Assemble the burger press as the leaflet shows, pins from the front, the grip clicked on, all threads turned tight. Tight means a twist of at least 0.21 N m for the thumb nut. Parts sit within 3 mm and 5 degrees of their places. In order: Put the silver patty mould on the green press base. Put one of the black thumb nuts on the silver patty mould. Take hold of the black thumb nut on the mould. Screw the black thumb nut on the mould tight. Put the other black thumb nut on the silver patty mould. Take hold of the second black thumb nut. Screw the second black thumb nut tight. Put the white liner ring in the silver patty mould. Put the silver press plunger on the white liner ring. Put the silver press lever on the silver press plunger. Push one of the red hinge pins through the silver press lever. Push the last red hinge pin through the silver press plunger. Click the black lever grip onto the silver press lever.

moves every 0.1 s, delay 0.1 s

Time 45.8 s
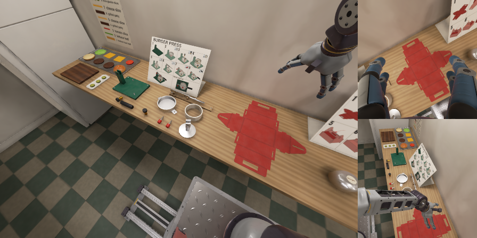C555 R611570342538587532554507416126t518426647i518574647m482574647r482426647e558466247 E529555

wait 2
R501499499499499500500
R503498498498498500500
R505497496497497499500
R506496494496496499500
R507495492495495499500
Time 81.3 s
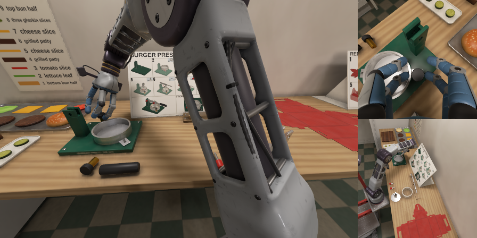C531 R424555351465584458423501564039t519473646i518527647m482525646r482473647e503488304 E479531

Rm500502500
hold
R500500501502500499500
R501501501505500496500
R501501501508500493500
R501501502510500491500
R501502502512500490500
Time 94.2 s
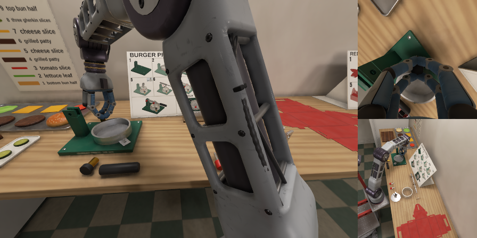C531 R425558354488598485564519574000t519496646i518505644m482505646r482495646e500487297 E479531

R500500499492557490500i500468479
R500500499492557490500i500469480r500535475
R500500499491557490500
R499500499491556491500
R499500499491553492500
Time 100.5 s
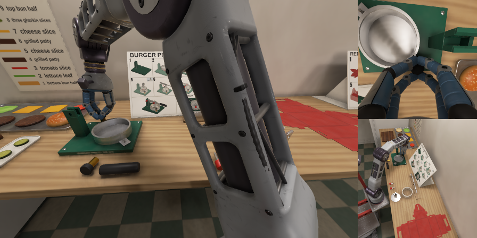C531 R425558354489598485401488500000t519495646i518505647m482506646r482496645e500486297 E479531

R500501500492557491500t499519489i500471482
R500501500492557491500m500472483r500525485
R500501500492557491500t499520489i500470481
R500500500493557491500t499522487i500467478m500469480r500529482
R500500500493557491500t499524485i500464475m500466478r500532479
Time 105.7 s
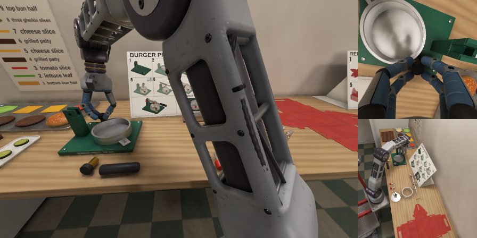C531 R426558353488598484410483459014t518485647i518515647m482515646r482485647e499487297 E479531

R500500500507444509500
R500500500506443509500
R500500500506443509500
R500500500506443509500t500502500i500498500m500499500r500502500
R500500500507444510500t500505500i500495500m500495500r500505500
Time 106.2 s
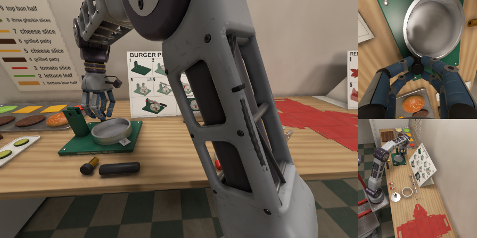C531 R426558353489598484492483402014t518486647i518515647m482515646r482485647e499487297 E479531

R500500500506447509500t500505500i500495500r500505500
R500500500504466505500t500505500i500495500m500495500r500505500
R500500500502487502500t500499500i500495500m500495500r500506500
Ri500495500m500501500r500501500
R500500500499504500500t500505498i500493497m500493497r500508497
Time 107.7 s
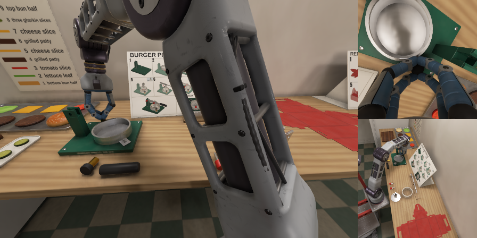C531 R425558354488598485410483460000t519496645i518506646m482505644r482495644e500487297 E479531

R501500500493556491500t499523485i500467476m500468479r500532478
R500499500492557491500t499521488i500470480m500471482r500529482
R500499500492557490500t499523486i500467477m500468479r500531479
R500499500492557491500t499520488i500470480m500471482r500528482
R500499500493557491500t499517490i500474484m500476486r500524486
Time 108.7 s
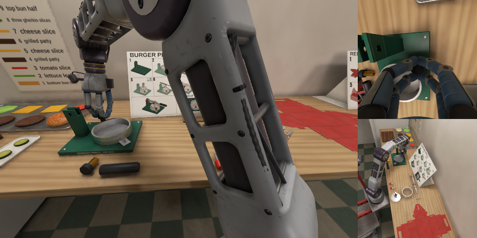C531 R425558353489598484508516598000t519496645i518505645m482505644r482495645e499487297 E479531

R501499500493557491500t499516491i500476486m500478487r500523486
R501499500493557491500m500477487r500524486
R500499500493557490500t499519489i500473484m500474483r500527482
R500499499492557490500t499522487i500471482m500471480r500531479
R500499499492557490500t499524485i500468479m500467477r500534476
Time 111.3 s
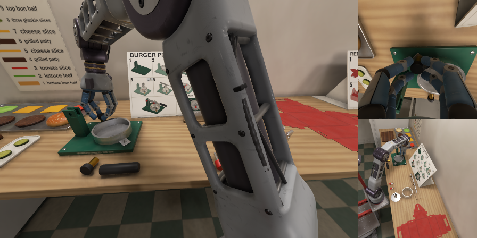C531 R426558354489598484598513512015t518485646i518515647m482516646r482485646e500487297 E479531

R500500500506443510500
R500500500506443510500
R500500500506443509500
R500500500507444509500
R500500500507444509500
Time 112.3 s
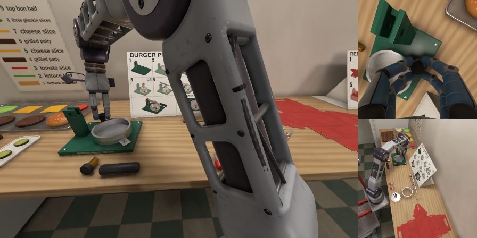C531 R426558353489598484439506579015t518485646i518515647m482516646r482485646e499487297 E479531

R500500500507444509500
R500500500507443509500
R500500500506443509500
R500500500506443509500
R500500500506444509500
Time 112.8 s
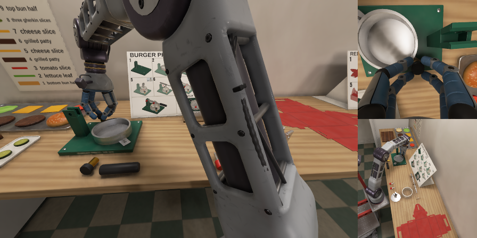C531 R426558353489598484402487489015t518485646i518515647m482516646r482485646e499487297 E479531

R500500500507444509500
R500500500507443510500
R500500500506443510500
R500500500506443509500
R500500500507444509500t500501500i500498500m500499500r500501500
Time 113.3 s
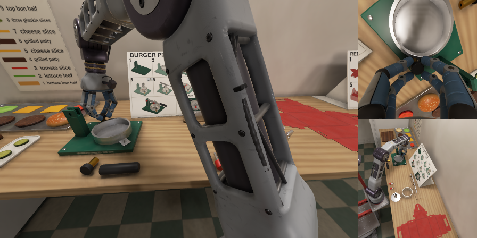C531 R426558354488598484462481410015t518485646i518515647m482516646r482485646e500487297 E479531

R500500500507444509500t500505500i500495500m500495500r500505500
R500500500506447508500
R500500500504466505500t500505500i500495500m500495500r500505500
R500500500501487502500t500505500i500495500m500495500r500505500
R500500500500498501500t500505500i500495500m500501500r500501500
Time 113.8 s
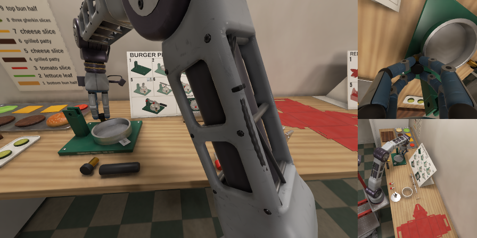C531 R426558354489598484549491413005t518490646i518511647m482511647r482489647e499487297 E479531

R500500500500503500500t500505500i500499500m500501500
R500500499498522496500t500509495i500486493m500485493r500515493
R500500499495543493500t500516490i500476486m500474486r500526486
R500500500494554492500t500518489i500473484m500471484r500528484
R500499500493556491500t500520489i500472483m500471483r500529483
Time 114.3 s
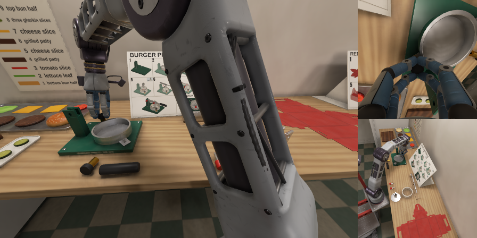C531 R425558353489598484522487403000t519494646i518506645m482507645r482494645e499487297 E479531

R500499500493556491500t499522488i500469480m500469481r500530481
R500499500494555491500t499520488i500471481m500471482r500529482
R501499500494555491500t499517491i500475485m500476487r500523487
R501499500493556491500t499518490i500473484m500474486r500525486
R500499499492556490500t499519489i500471482m500473484r500526485
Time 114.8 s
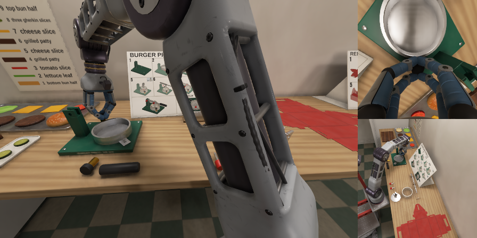C531 R425558354488598485429481432000t519495646i518506646m482506645r482496644e500486297 E479531

R500499499492556490500t499521487i500468478m500469481r500529482
R500500499492556490500t499523485i500465474m500466477r500531479
R500499499492556491500
R499499499491556491500t499523485r500531480
R499499500491556492500
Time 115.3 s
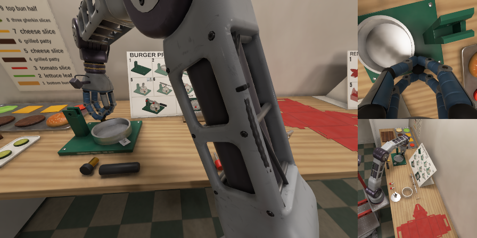C531 R426558354489598486404493526000t519496645i518506647m482506645r482497643e500486296 E479531

R499499500491556492500
R499499500492556493500
R499499500492556493500
R500500500492556493500
R500500500492556492500
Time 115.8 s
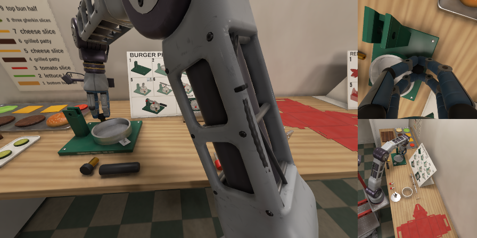C531 R426558354490598486471511595000t520496645i518506647m482506645r482496644e499486296 E479531

R500500500492555492500
R500500499493555492500i500465475
R500500499493556491500r500533478
R500500499493556491500r500533477
R499500499493552491500i500466477
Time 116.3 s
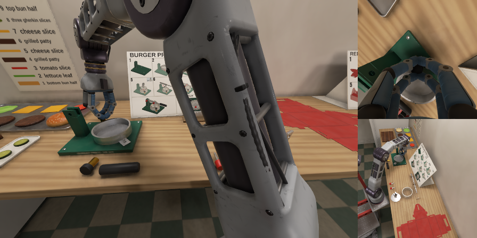C531 R426558354488598485566519573000t519496645i518505645m482505645r482495645e500486297 E479531

R499500499494534494500
R499499499496514497500
hold
hold
Rt499523486i500468479m500467477
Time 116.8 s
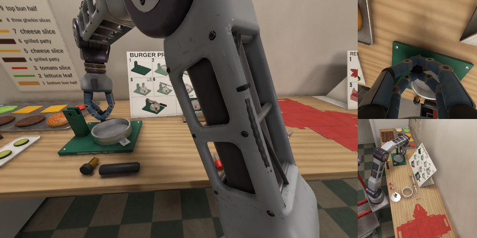C531 R426558354489598486594515531000t519495645i518504644m482505645r482495646e500486296 E479531

Rt499515491i500477487m500476485r500523484
Rt499499498i500497498m500496496r500504495
Rt499488501i500512502m500511501r500489500
Rt499488502i500515503m500512501r500486501
Ri500517504r500484501
Ri500519505r500482502
Ri500508502r500493501
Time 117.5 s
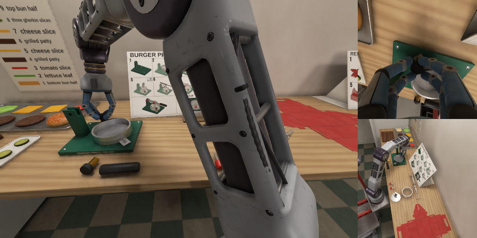C531 R426558353489598485594515531015t518483647i518514645m482516646r482486646e500486296 E479531

R500501500i500499500r500500501
Rr500503500
Rr500503500
Ri500498500
hold
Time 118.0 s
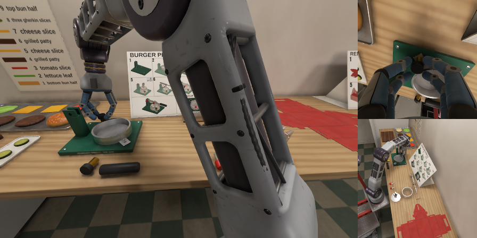C531 R426558353489598484594516530021t518482647i518519647m482518647r482481647e499487297 E479531

R500499500r500501500
R501493501
R502485501501498500500t500499500i500501500m500501500r500499500
R502473499502491501500t500495500i500505500m500505500r500496500
R502464496503483501500t500492500i500508500m500508500r500492500
R503464492505471500500t500491500i500510500m500510500r500490500
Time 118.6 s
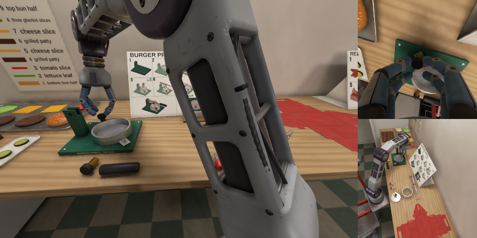C531 R426552354489598485592516536023t518480647i518519647m482519647r482481647e500486296 E479531

R503470489507461500500i500507500r500493500
R503479486507455500500
R503487485506452500500
R503492485506451499500
R504495485505451498500
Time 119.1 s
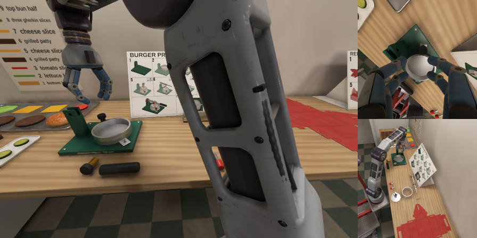C531 R428538348497600491548509587042t518471647i518529647m482529647r482471647e501484291 E479531

R504498485505451497500
R503500485504451497500
R503501486503452496500
R504502486503452495500
R504502485503451495500
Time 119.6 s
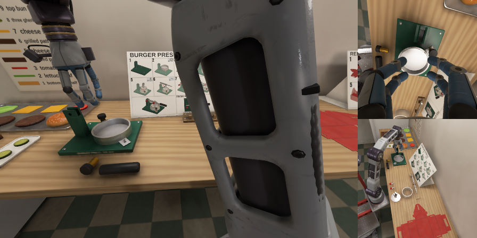C531 R430537340506600501462501593042t518471647i518529647m482529647r482471647e503481284 E479531

R503503485502451494500
R503504485501451493500
R503505486501452492500
R504505485501452491500
R504506485501452490500
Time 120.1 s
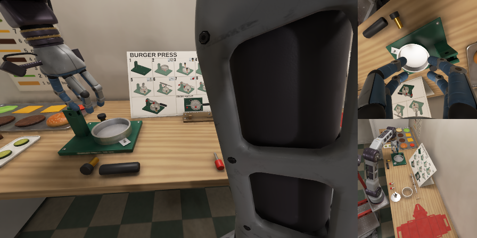C531 R432539333511599513405507530042t518471647i518529647m482529647r482471647e507479277 E479531

R504506485501452490500
R503507485500452489500
R503507486500453488500
R504507486500453487500
R504508485500453486500
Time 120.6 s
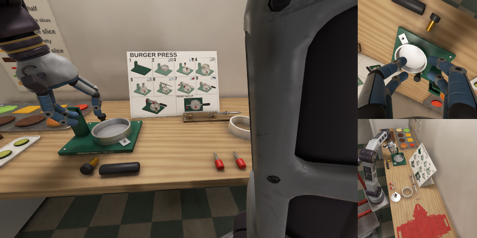C531 R434542326513596525419525447042t518471647i518529647m482529647r482471647e512477271 E479531

R504508485501453485500
R504509486501453485500
R504508486500454484500
R503509486501454483500
R503509485501454482500
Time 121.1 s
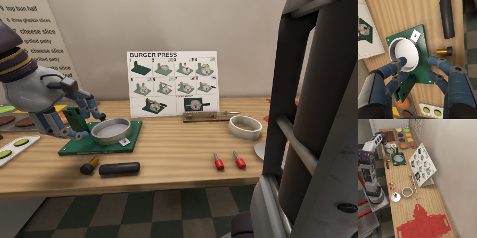C531 R436547318512592537494538408042t518471647i518529647m482529647r482471647e517475267 E479531

R504509485501455481500
R504510486502456480500
R504510486502456480500
R505510486502456479500
R504510486503458479500
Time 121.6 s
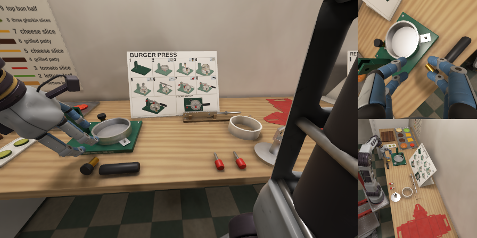C531 R438551311508587548574527438042t518471647i518529647m482529647r482471647e523474263 E479531

R504510487503461481500
R502508490502470485500
R502504494502481490500
R501502497501491495500
R501501499500497498500
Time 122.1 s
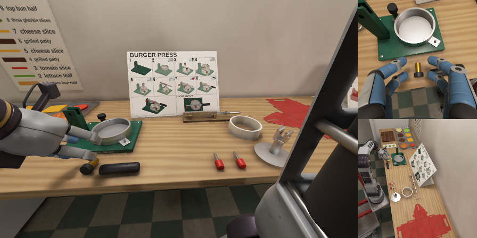C531 R439556306502583556600501494042t518471647i518529647m482529647r482471647e527474261 E479531

hold
hold
R498508500
R497517499
R497520499500499500500
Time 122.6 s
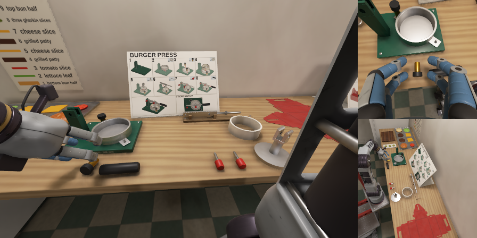C531 R439557305502583556600500496042t518471647i518529647m482529647r482471647e526474261 E479531

R499516499
R499511500
R498508500
R497506500499501500500
R497506500
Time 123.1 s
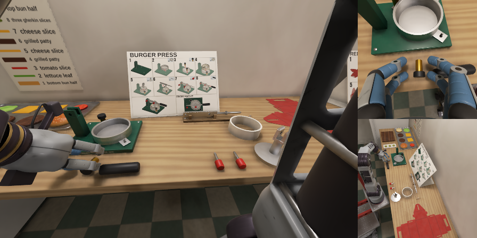C531 R438564305502583556600500497042t518471647i518529647m482529647r482471647e523474262 E479531

R496506500500503500500
R496505500500505500500
R495503501500506500500
R496501501500506500500
R497501500500504500500
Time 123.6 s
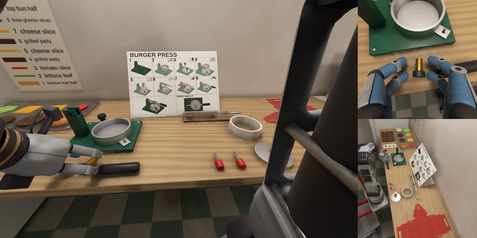C531 R436567305506583555600500491042t518471647i518529647m482529647r482471647e518475262 E479531

R499500500
hold
hold
hold
hold
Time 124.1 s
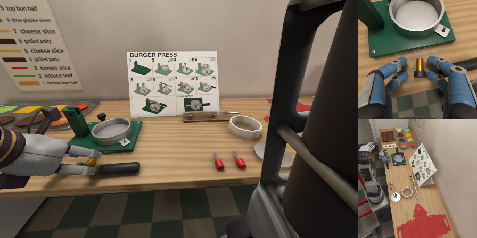C531 R435567305508583555599499487042t518471647i518529647m482529647r482471647e516475262 E479531

hold
hold
hold
hold
R500495500
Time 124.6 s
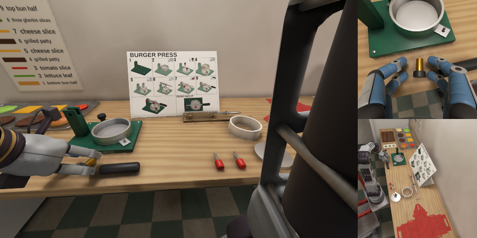C531 R435567305508583555599500487042t518471647i518529647m482529647r482471647e516475262 E479531

R500490500
R500482500501501501500
R501477500502501501500
R503478499505502503500
R504483498508503506500
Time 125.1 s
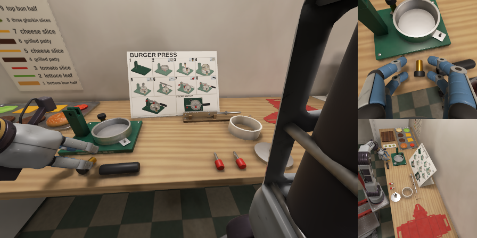C531 R436560305507583556599501486042t518471647i518529647m482529647r482471647e519475262 E479531

R504491497509504507500
R504497498508503506500
hold
hold
hold
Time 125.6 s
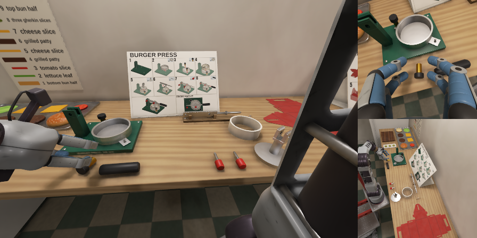C531 R437555305503576565598512482042t518471647i518529647m482529647r482471647e524474261 E479531

hold
R499508500501501500500
R499517500
R499523500500501500500
R500523499500501500500
R500519500
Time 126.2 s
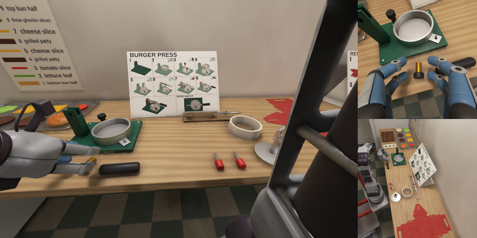C531 R437561305503575566598512481042t518471647i518529647m482529647r482471647e521474261 E479531

R500511500
R500505500
hold
hold
hold
